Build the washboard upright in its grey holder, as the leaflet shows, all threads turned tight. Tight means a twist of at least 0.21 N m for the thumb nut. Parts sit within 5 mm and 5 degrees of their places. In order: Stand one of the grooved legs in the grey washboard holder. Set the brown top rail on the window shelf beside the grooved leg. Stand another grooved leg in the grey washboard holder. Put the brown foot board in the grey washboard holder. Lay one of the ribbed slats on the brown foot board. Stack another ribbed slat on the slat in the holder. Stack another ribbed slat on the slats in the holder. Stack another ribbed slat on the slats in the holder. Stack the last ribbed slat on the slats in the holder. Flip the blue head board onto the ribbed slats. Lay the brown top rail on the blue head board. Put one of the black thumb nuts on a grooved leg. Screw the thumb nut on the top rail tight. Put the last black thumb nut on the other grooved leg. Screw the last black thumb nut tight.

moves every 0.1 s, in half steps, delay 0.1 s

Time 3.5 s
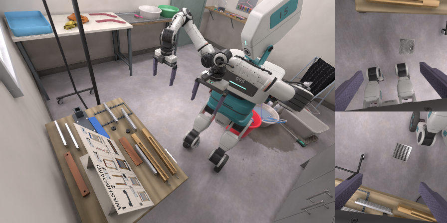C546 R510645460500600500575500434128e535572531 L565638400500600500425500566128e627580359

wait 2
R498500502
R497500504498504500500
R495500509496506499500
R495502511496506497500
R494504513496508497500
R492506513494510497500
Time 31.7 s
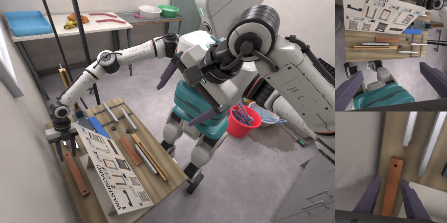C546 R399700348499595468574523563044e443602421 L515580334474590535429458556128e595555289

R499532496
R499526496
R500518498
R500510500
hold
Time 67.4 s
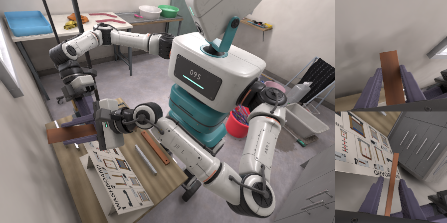C546 R453618332544568442570433474034e433581446 L437606320412547505473442577039e558594279

R500498500500500500466
hold
hold
hold
hold
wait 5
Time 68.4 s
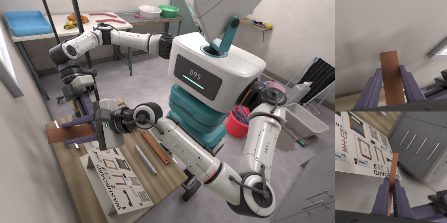C546 R453617332544568442570433474009e433581446 L437606319412547505473442576039e558594279

L500500500500500500523
hold
hold
hold
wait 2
L514494500
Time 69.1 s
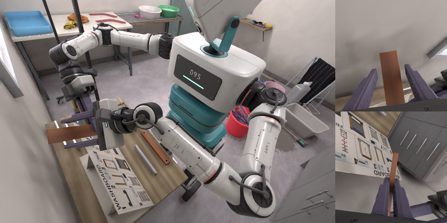C546 R453617332544568442570433474009e433581446 L437606319412547505473442577062e558594279

L530484498
R500500500 L552472493500502500500
R498498502 L571466487498504502500
R492492515502494504500 L584462477495508505500
R484484530507486509500 L591462470493512507500
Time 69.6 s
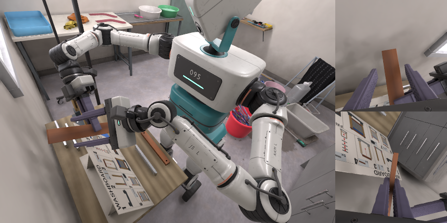C546 R453617332544568442570433474009e433581446 L447600318411546506475442577062e567592275

R469472554512476517500 L592462466493516507500
R459462574515468524500 L594464464493516507500e623478484
R452456583518464528500 L592462464493516509500
R448460585518462528500 L588464466493516509500
R443474586517462526500e503462494 L569472473495512507500
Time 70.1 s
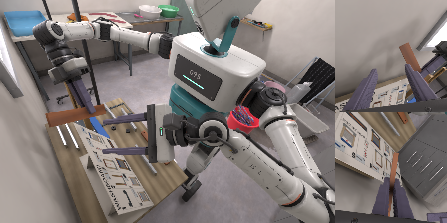C546 R444609348542581460585449486009e433575445 L472590309410540514489446583062e598588270

R435486589520462528500e504468498 L544480482497508504500
R431494592520462528500e502480498 L521490491
R429498590518462528500e502484504 L506496497500502500500
R427500590518462528500e506476511
R427498590520462528500e510466519
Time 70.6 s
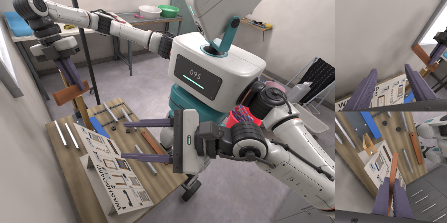C546 R427605372530595487595472512009e434568445 L483586305409538519496448585062e612586271

R427498588520462528500e513460525
R427498588518462528500e517462534
R426504586518464528500e515474536
R428514584518464528500e511496539 L500502500
R429520578517464526500e509512541
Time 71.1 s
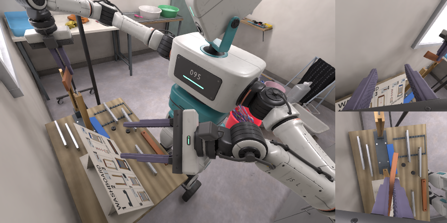C546 R407605396505599510590491542009e438559453 L483585305409538519497448585062e612586271

R436526569515468522500e509518541
R458536548510478517500
R479544525505488509500
R491538509
R498526500
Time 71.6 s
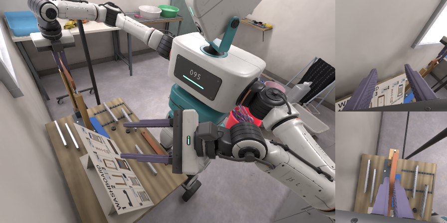C546 R394614411484597520578500562009e440564462 L483586305409538519496448585062e612586271

R502514498
hold
hold
hold
R500498502504500503500
R501496504509500507500
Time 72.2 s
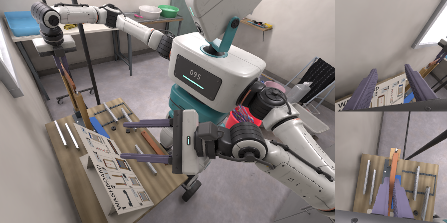C546 R393617411484597520578500563009e440565463 L483586305409538519496448585062e612586271

R500502502507500505500
R500510498
R503512496
R505508495
R503508496498500498500
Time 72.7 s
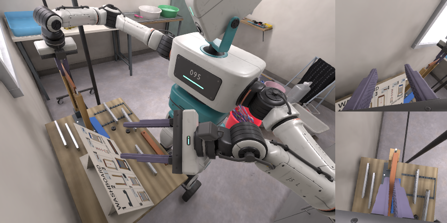C546 R394619412481595524578500562009e439565462 L483586305409538519496448585062e612586271

R502508498496500497500
R500510500493500495500
R500510502
R498510502498500498500
R498508500
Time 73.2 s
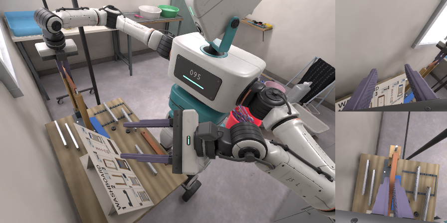C546 R394621411483596521578500562009e440567463 L483586305409538519496448585062e612586271

hold
hold
hold
R500514502
R500532502
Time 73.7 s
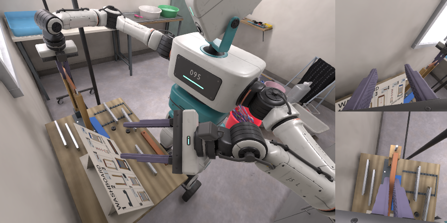C546 R394622411484597520578500563009e440567463 L483586305409538519496448585062e612586271

R500554500
R500572498
R500582500e501514506
R500582500
R500580500
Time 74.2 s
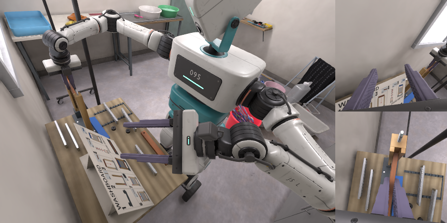C546 R394640412484596521578500562009e439571464 L483586305409538519496448585062e612586271

R500582500
R500582500
R500582498
R500582500
R500582500e494516483
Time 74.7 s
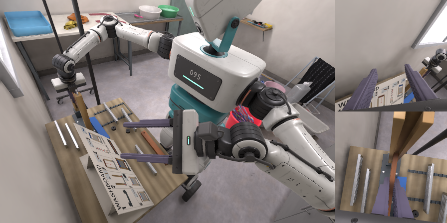C546 R394663411484596521578500562009e438577462 L483586305409538519496448585062e612586271

R500580500
R500574498
R500560500
R500542500
R500522500
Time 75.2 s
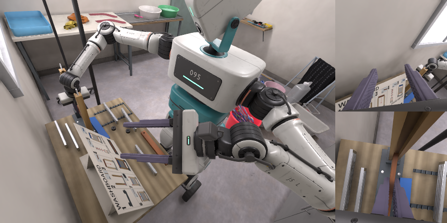C546 R394682411484596521578500563009e436582457 L483586305409538519496448585062e612586271

R500510500
R500504500500500500500
hold
hold
R500500500
hold
hold
hold
R500502500500500500515
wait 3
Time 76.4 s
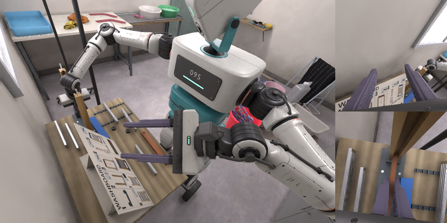C546 R394684411484597520578500563009e436583456 L483586305409538519496448585062e612586271

hold
hold
R500494500
R500484500
R500466500
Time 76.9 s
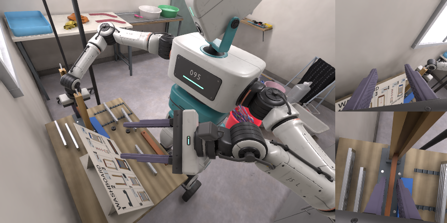C546 R394684411484597520578500563024e436583456 L483586305409538519496448585062e612586271

R500438500
R500414500
R500400500
R500394500
R500394502502502500500e508470515
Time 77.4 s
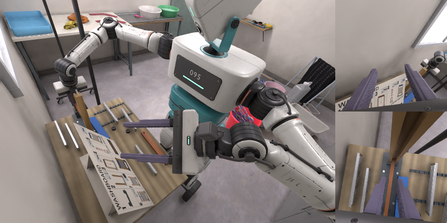C546 R394663411484597520578500563024e438578462 L483586305409538519497448585062e612586271

R502398502502512500514e505468505
R502406504502530500500
R505414505500546500500
R505418507500558498500
R507420507502564498500
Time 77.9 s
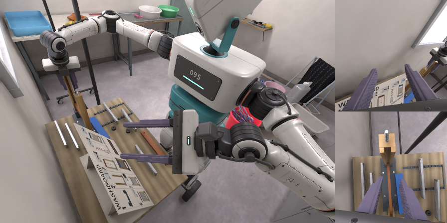C546 R395636412489597523591501541038e439571463 L483586305409538519496448585062e612586271

R507422505502564500500
R506436501500564500500e497472476
R505466495500566500500
R502502486502564500500
R501540474502564500500
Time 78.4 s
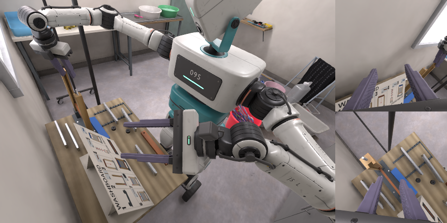C546 R396621412505597525598500480038e437565456 L483586305409538519496448585062e612586271

R500564468500564500500
R502574466500564500500
R499574464500564500500
R499572464500564502500e493522475
R499572462498564502500e495520480
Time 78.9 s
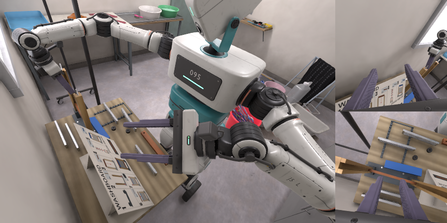C546 R396639403519596518569500427038e434571447 L483586305409538519496448585062e612586271

R499572464498566500500
R497572464500566500500
R497572462500564502500
R497572462498564502500
R495570462498564500500
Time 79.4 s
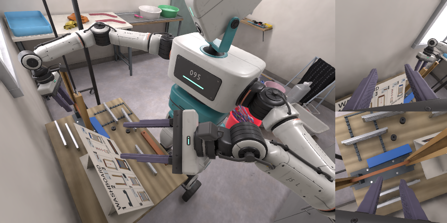C546 R396659393526597504514500401038e433578441 L483586305409538519496448585062e612586271

R495572462498564500500
R495572462500564502500e501528490
R493572463500564502500e503526490
R493570463498564500500e503528490
R494572467498562500500
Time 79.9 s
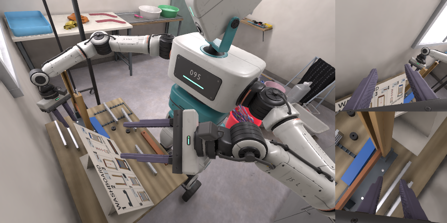C546 R395678383523597489455500411038e433587437 L483586305409538519496448585062e612586271

R494570469500558500500
R494564472500546500500
R496546484500526502500
R497528494500512502500
R498512500
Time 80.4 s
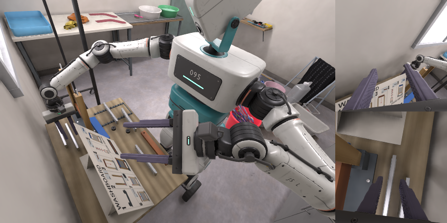C546 R393694376517597481423500436038e434596433 L483586305409538519496448585062e612586271

hold
hold
R502508498
R504516498498498500500
R506528497
R504536498
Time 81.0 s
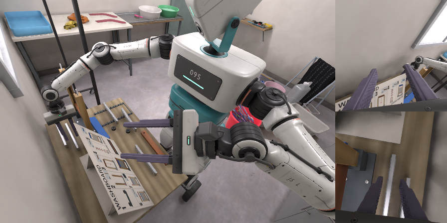C546 R394697376516597480423500436038e435598432 L483586305409538519496448585062e612586271

R503538496
R503534496
R502526498
R500518498
hold
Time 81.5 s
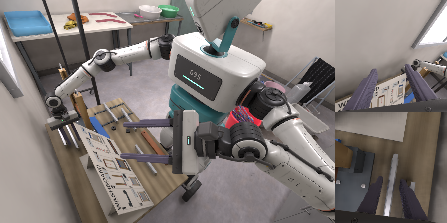C546 R395706375517596479423500436038e437604427 L483586305409538519496448585062e612586271

hold
hold
R500500500500500500462
hold
hold
hold
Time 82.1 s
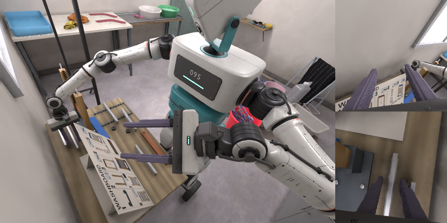C546 R394707375517596479423500436037e437605427 L483586305409538519496448585062e612586271

hold
hold
R500494500
R500486500
R500470500
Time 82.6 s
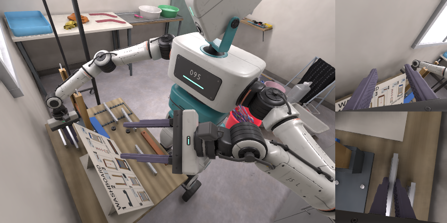C546 R395706375517596479423500436013e437605427 L483586305409538519496448585062e612586271

R500454502e487460524
R500452502
R500464500
R500480500
R500492500
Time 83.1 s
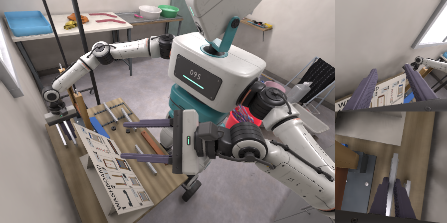C546 R395696375516596479423500436013e434597432 L483586305409538519496448585062e612586271

hold
hold
hold
R502480502
R503458506
R506428511
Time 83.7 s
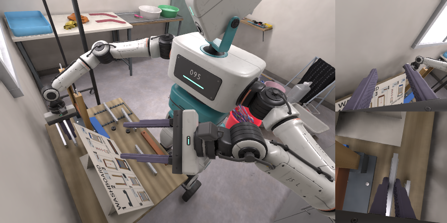C546 R395694375517596479423500436013e434596434 L483586305409538519496448585062e612586271

R510406515
R510394517
R510392517e502444544
R510392517502500500500
R510392517
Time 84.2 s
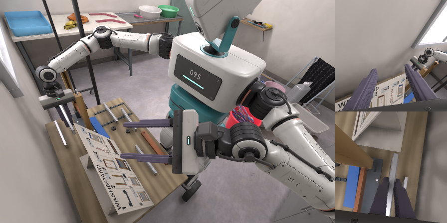C546 R397670379516597479423499436013e434582447 L483586305409538519497448585062e612586271

R510392515
R510392515
R510392517
R510392517e510464519
R510392515
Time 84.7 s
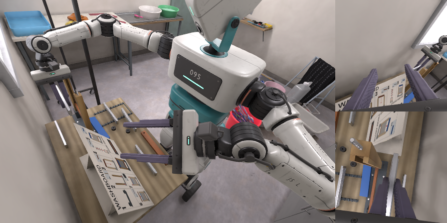C546 R400640383516597480423499436013e436573456 L483586305409538519496448585062e612586271

R510392517502502498500
R510396517
R510404519
R516440532
R520484542
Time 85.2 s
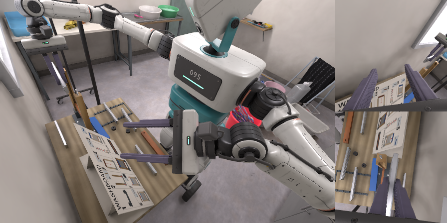C546 R402611388516597480422500437013e438564458 L483586305409538519496448585062e612586271

R515526538
R511548525e513516535
R506546511
R502530502
R500516500
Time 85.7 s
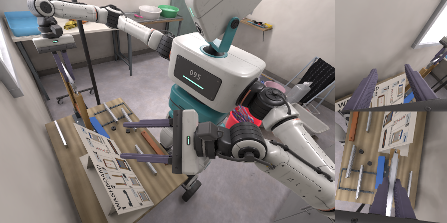C546 R406616396516597480422500437013e441568467 L483586305409538519496448585062e612586271

hold
hold
hold
R502498498496500497500
R501498496491500495500
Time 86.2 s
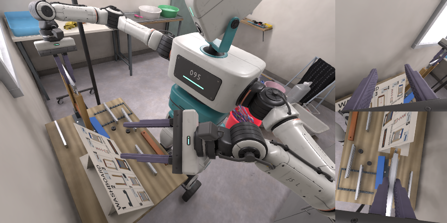C546 R406618396517597480422500437013e441568467 L483586305409538519496448585062e612586271

R500506498493500495500
R500512500
R498510502
R497506504500500502500
R497506504502500504500
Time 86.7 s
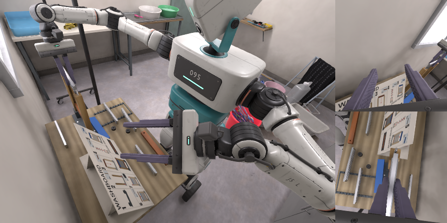C546 R406620396519595476422500437013e441569468 L483586305409538519496448585062e612586271

R498510502504500503500
R500510500505500505500
R500510500505500505500
R502508500
R502508498
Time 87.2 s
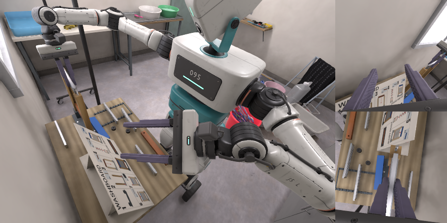C546 R406622396516597479422499437013e441570468 L483586305409538519496448585062e612586271

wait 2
R500500500
hold
R500502500
R500514500
R500530500
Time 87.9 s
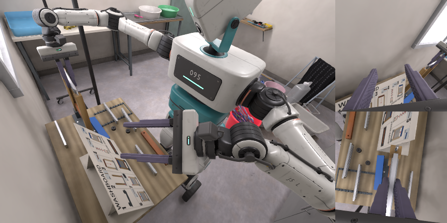C546 R406624396516597479422499437013e441570468 L483586305409538519496448585062e612586271

R500552500
R500570500
R500580500
R500582500
R500582500
